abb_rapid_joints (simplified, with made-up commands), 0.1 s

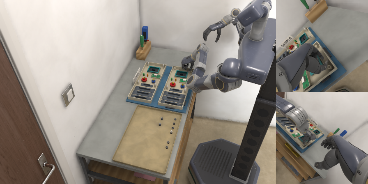R joints 89 47 -36 105 89 -108 -30, 353 -387 231, 11 22 -97, 84 50 21, 66, tips 14 6 125, 21 87 126, 4 87 125, -12 88 122, -28 89 109. L joints -36 54 -47 57 5 -85 76, 451 -231 45, -6 -8 -100, -100 -3 6, 8, tips 15 -30 124, 15 -63 125, 6 -44 74, -10 -40 66, -21 -39 59. Torso joints 589. Base. Camera -84 1281 1228, 41 -63 -66, -86 -51 -5
T_ROB_R: MoveAbsJ [88.9,47.1,-36.1,105.2,88.8,-107.6,-30.4], v10, fine, tool0;
T_ROB_R: g_MoveTo 65.8;
T_ROB_R: Set_thumb [14.4,6.4,124.7];
T_ROB_R: Set_index [21.0,87.3,125.6];
T_ROB_R: Set_middle [4.0,87.3,125.1];
T_ROB_R: Set_ring [-12.4,87.9,121.7];
T_ROB_R: Set_little [-27.9,89.4,109.2];
T_ROB_L: MoveAbsJ [-35.5,53.6,-47.2,57.3,5.2,-85.4,76.2], v10, fine, tool0;
T_ROB_L: g_MoveTo 8.3;
T_ROB_L: Set_thumb [15.2,-30.1,124.1];
T_ROB_L: Set_index [15.2,-63.2,125.2];
T_ROB_L: Set_middle [5.8,-43.6,73.9];
T_ROB_L: Set_ring [-9.6,-39.9,65.8];
T_ROB_L: Set_little [-21.5,-39.3,59.2];
Set_torso [588.7];
Set_base [0.0,0.0,0.0];

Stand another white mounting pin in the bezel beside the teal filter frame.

T_ROB_R: g_MoveTo 66.2;
T_ROB_R: Set_thumb [14.5,6.1,124.7];
T_ROB_R: Set_index [21.0,87.2,125.7];
T_ROB_R: Set_middle [4.1,87.1,125.3];
T_ROB_R: Set_ring [-12.5,88.6,121.7];
T_ROB_R: Set_little [-27.2,90.3,108.7];
T_ROB_L: MoveAbsJ [-40.3,57.8,-44.7,48.3,5.6,-88.7,81.5], v400, fine, tool0;
T_ROB_L: g_MoveTo 8.4;
T_ROB_L: Set_thumb [15.2,-30.9,124.0];
T_ROB_L: Set_index [15.0,-63.6,125.2];
T_ROB_L: Set_middle [5.7,-43.6,73.8];
T_ROB_L: Set_ring [-9.6,-39.9,66.2];
T_ROB_L: Set_little [-21.3,-39.5,58.4];
Set_base [-0.1,0.1,0.0];
